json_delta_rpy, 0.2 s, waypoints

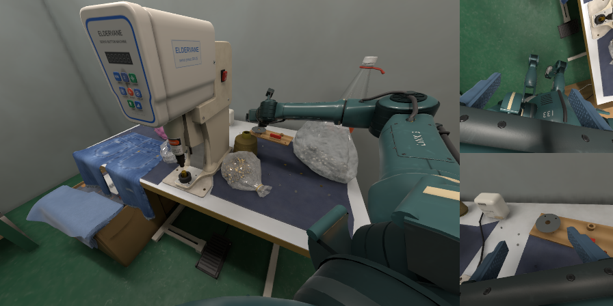R 608 -520 909, 72 -49 -49, -55 -83 1, 96. L 316 156 1237, 0 0 -100, 0 -100 0, 110. Base. Head -32 35. Camera 104 -47 1190, 69 -43 -57, -53 -85 0

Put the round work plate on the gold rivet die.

{"right": {"position": {"x": 26.2, "y": -27.9, "z": -26.0}, "rotation": {"roll": 0.1, "pitch": -0.2, "yaw": 0.1}}, "base": {"forward": -0.1, "left": 0.0, "turn_left": 0.0}}
